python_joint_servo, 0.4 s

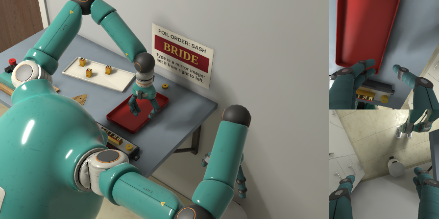R joints 101 113 -59 119 116 -100 -55, 351 -396 220, 0 0 -100, 0 100 0, 126, tips 0 -75 146, 12 74 147, -12 74 147. L joints 137 53 -112 117 -68 60 19, 404 77 77, -1 0 -100, 49 -87 0, 38, tips 0 28 146, 12 -27 147, -12 -27 147. Torso joints 429. Base. Camera -277 -888 1207, 46 57 -68, 79 -61 3
right.servo_j([1.758, 1.969, -1.035, 2.078, 2.025, -1.746, -0.960])
right.gripper.move(0.126)
right.move_thumb(0.000, -0.075, 0.146)
right.move_index(0.012, 0.074, 0.147)
right.move_middle(-0.012, 0.074, 0.147)
left.servo_j([2.394, 0.920, -1.957, 2.046, -1.185, 1.042, 0.328])
left.gripper.move(0.038)
left.move_thumb(0.000, 0.028, 0.146)
left.move_index(0.012, -0.027, 0.147)
left.move_middle(-0.012, -0.027, 0.147)
torso.move(0.429)
base.move(0.000, 0.000, 0.000)

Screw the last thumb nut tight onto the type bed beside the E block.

right.servo_j([1.753, 1.966, -1.039, 2.078, 2.022, -1.742, -0.960])
left.servo_j([2.398, 0.948, -2.093, 1.837, -1.087, 1.033, 0.871])
torso.move(0.431)
